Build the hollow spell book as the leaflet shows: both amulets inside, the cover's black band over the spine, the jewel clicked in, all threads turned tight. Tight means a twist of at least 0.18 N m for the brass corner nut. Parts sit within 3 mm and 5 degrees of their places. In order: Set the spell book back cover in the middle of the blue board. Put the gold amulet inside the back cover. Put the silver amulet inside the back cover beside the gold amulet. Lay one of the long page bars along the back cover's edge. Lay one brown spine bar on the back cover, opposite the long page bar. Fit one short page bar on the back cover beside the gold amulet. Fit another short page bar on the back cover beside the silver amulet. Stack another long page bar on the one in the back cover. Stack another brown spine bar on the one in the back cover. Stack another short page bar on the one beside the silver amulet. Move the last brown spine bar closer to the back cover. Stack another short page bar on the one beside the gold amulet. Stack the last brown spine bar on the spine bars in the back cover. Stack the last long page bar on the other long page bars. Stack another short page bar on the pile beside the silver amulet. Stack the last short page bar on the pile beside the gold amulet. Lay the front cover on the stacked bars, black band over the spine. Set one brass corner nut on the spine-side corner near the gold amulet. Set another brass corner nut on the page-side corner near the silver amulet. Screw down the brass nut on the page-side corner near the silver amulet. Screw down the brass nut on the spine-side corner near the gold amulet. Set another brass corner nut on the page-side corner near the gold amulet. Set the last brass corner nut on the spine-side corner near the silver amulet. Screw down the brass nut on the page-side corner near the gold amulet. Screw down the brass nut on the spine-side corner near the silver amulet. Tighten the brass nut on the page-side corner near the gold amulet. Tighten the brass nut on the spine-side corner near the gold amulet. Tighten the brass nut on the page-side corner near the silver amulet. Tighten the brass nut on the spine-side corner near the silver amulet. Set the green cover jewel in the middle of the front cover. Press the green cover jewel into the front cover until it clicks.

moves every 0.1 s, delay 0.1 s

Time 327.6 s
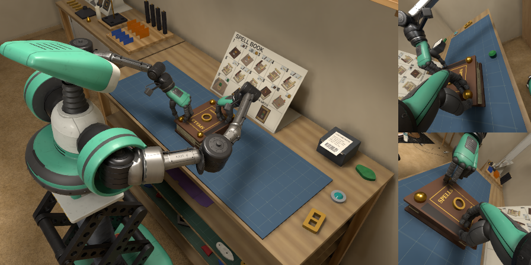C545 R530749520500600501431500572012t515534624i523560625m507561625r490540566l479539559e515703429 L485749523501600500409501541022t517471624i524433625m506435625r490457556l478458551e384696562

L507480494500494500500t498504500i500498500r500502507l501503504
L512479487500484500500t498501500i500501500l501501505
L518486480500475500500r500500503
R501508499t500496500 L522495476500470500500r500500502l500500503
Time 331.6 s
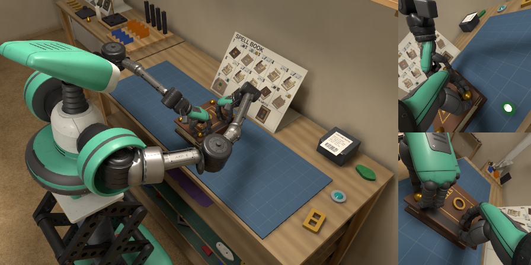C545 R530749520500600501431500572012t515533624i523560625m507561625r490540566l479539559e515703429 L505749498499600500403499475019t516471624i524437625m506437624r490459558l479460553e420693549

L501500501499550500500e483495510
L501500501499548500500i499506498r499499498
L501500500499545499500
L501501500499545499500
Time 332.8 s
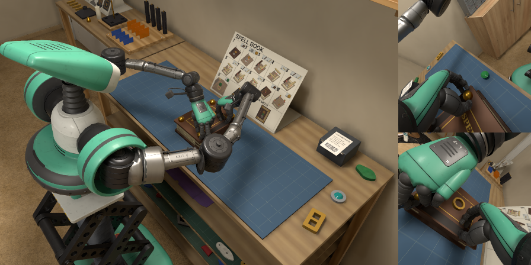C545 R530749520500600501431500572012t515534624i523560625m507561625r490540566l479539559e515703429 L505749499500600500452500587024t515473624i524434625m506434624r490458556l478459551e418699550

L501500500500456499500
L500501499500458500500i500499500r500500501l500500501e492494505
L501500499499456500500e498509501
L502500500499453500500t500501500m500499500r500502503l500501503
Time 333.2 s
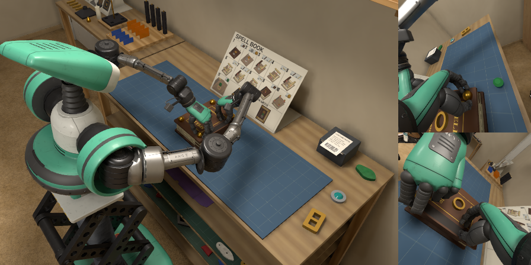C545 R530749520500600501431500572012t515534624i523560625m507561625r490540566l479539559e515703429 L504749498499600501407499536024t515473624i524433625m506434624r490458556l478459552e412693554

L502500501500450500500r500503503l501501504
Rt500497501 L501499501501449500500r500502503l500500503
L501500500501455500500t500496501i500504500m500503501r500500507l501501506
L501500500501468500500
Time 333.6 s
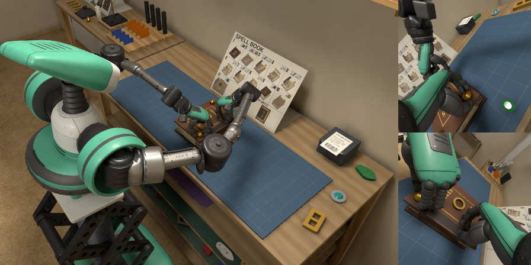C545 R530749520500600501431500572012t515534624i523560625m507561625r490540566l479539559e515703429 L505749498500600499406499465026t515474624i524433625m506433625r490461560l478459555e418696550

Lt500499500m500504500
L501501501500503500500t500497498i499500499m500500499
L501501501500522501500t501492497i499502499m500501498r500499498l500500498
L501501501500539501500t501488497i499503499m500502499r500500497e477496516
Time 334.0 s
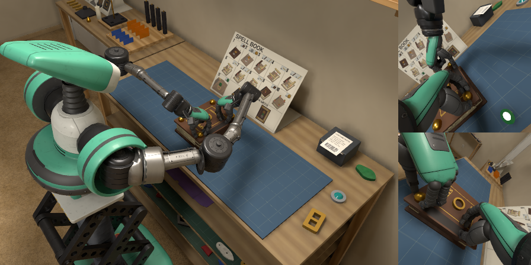C545 R530749520500600501431500572012t515534624i523560625m507561625r490540566l479539559e515703429 L505749498500600500411500454022t515472624i524436625m506436625r490460566l479461560e422697547

L501500501500548500500t500490498m500503499l501500497
L501500502500550500500i500504499r500500497l501499497
L501500502499549500500m500504499r500500497e487494508
L502500502499546500500t499491498i499505499l500500498
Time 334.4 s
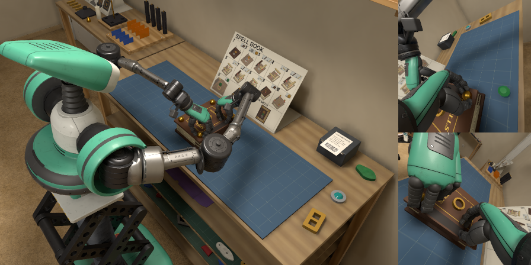C545 R530749520501600501431500572012t515533624i523560625m507561625r490540566l479539559e515703429 L504749498499600501401499512019t516470624i524436625m506435625r490460562l479460557e414696553

L502500502499544500500t498491498m500505499r500500497l500500498
L502500502499545500500l500500498
L502500501499546500500t498492498m500504499
L502500501499539499500t499497499i500502499m500501499r500500501l501500500
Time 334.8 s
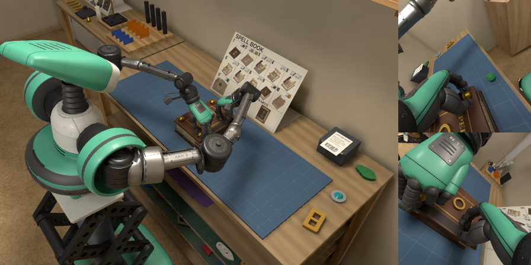C545 R530749520501600501431500572012t515534624i523560625m507561625r490540566l479539559e515703429 L505749499499600501435499576019t517470624i523436625m506436625r490460559l479460554e414698552

L502500501499527500500t500501500i500500499m500499500l500500501
L501500500499514500500t500501500i500499500
L501499500t500502500i500499500m500498500
Rt500496501 L501499500500501500500
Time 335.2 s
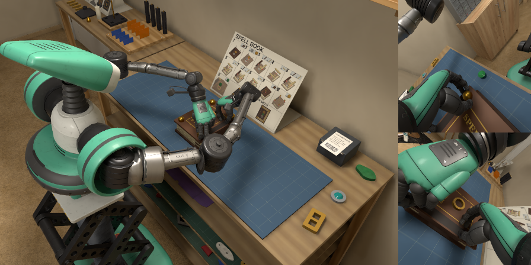C545 R530749520500600501431500572012t515534624i523560625m507561625r490540566l479539559e515703429 L505749498500600500464500593022t517472624i524435625m506435625r490460560l478460554e420702548

L501500500
Li500499500
L501501501499495501500
L501501500499487501500e493496506
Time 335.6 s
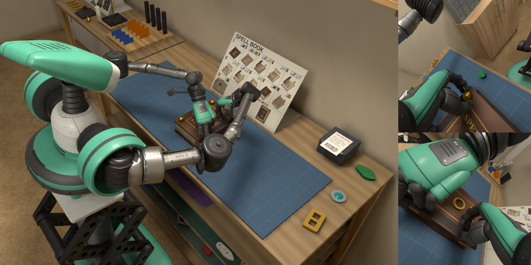C545 R530749520500600501431500572012t515533624i523560625m507561625r490540566l479539559e515703429 L505748498500600500465500594024t517473624i524434625m506433625r490460560l478460554e420702548

L500501501500473500500
L500500501500461499500
L500500501500456499500r500500501l501500501
L500500500500456500500t499500500i500499500m500499500r500500503l500500502
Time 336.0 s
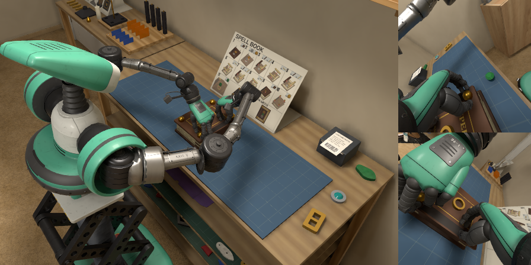C545 R530749520500600501431500572012t515533624i523560625m507561625r490540566l479539559e515703429 L505749499500600500427500569025t517473624i524434625m506433625r490460560l478460555e415699552

L501500499499456500500t499501500r500499503e495505502
L501500500500452500500r500500502l500500502e503516497
L501501501500449500500t499501500r500500502
L502500501500448500500r500500502l500500502
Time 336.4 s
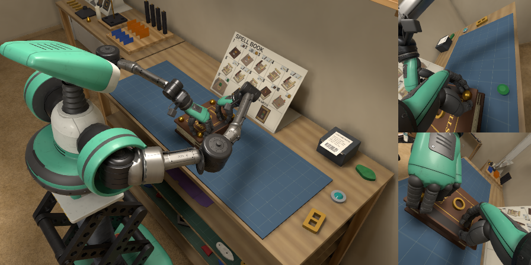C545 R530749520500600501431500572013t515533624i523560625m507561625r490540566l479539559e515703429 L504749498500600500400500508026t516474624i524433625m506432625r490460563l478460557e412699554

L502500500500451500500r500500502
L502501500501463500500r500500502e524501483
L501502500501478500500t500496500i500503500m500503500l501501501
L501501501501490501500i500504500m500504500l501501501
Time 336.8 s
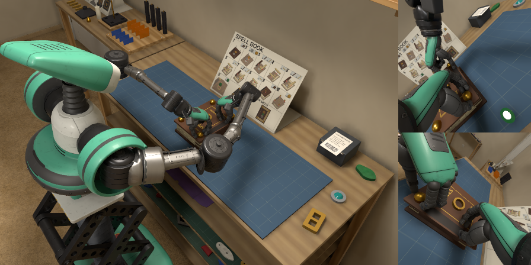C545 R530749520500600501431500572012t515533624i523560625m507561625r490540566l479539559e515703429 L505749498501600500412500453027t515474624i524433625m506432625r490460565l478460559e421701547

Lt500496500
Lt500501500i500504500m500504500
L501501501500501500500i500499500m500504500
Lt500497499i500501500m500501500
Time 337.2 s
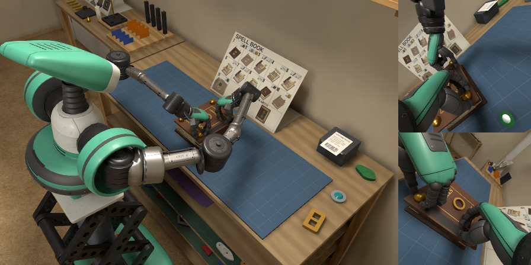C545 R530749520500600501431500572012t515533624i523560625m507561625r490540566l479539559e515703429 L505749498500600500416500445021t515473625i524436625m506437625r490460566l479461559e423701546

Lt501482495i499506498m500505497r500500498l500500499
Lt502473491i498512496m499509495r500500497l500500497
Lt502478493i498510497m499508496l501500497
Lt502478492i498511496m500509496r500500497
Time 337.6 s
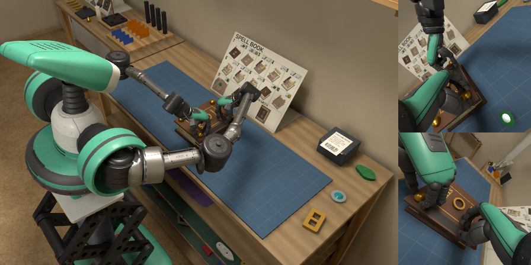C545 R530749520500600501431500572012t515533624i523560625m507561625r490540566l479539559e515703429 L505749498500600500416500446017t515470624i524437625m506438624r490460564l479461558e423701546

Lt503475491i498512496m500510496r500500497l501499498
L501500501500502500500t503474490i498513495m500511495l500500498
L501500501500506500500t503470488i498515495m499513494r500500497l500500498
L501500501500510500500t503468486i497516494m499514493l500500498
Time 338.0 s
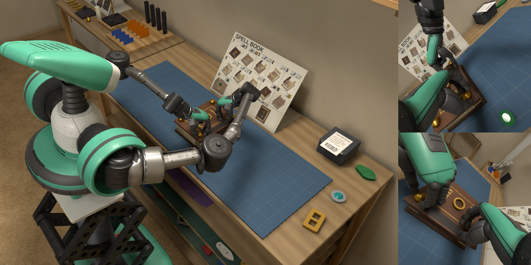C545 R530749520500600501431500572012t515533624i523560625m507561625r490540566l479539559e515703429 L505750498500600500415500448017t516469624i524437625m506438624r491460561l479460555e423701546

L501500501500512500500r500500497l500499498
Rt501497501 L501499501500512500500l500499498
L501499501500512500500m501513494r499499498l500499498
L501499501500512500500
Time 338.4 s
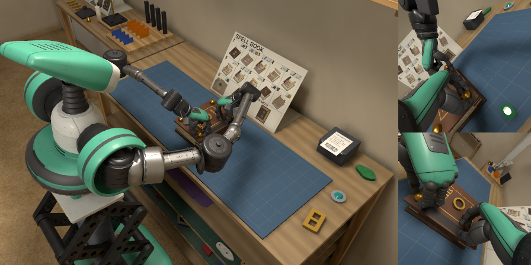C545 R530749520500600501431500572012t515533624i523560625m507561625r490540566l479539559e515703429 L504750498500600500407500463015t517468624i523437625m504439624r491460558l479459552e420701548

L501499501500513500500
L502499501500513500500t500469486r500498499l500499499
L502499501500512500500e494496504
L501499501500512500500
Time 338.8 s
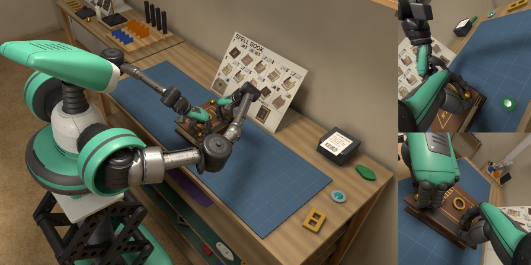C545 R530749520500600501431500572012t515533624i523560625m507561625r490540566l479539559e515703429 L505750499500600500402500478016t517469624i523437625m505439624r490459557l478459551e417701551

L501499501500512500500
L501499500499512500500
R500509499 L502499501499512500500
L501499501500512500500
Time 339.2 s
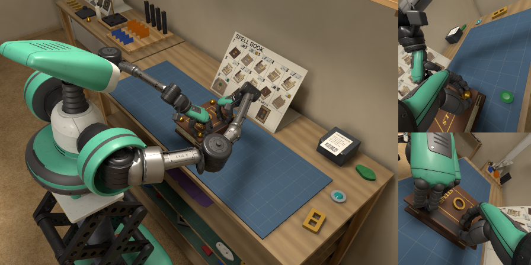C545 R530749520500600501431500572012t515534624i523560625m507561625r490540566l479539559e515703429 L505749498501600500400501496016t517468624i524437625m505438624r490458556l478458551e414700552

L501499500500512500500t499469486
R501508499 L502499500500513501500
L501499501500513501500
L501499501500512500500
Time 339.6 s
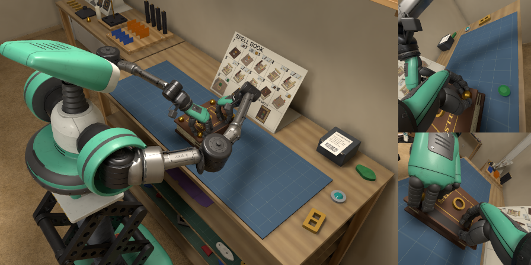C545 R530749520500600501431500572012t515534624i523560625m507561625r490540566l479539559e515703429 L505749498500600500401500516016t516469624i524437625m505438624r490458556l478458551e412700553

L501499501499512500500
L501499501499512500500
Rt500496500 L501499501500512500500
L501499500500512501500e501496500
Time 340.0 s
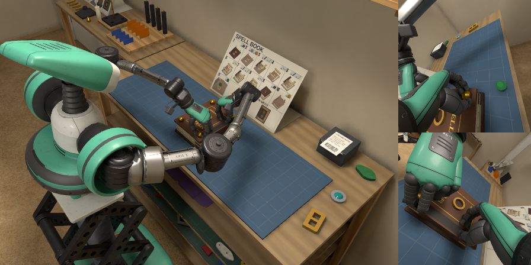C545 R530749520500600501431500572012t515534624i523560625m507561625r490540566l479539559e515703429 L505749499501600500406501534016t516468624i524437625m505438624r490458556l478458551e411700554

L501499500500512501500t499470486
R500508499t500496501 L501499500500512500500
L501499500500512500500
L501499501500512501500
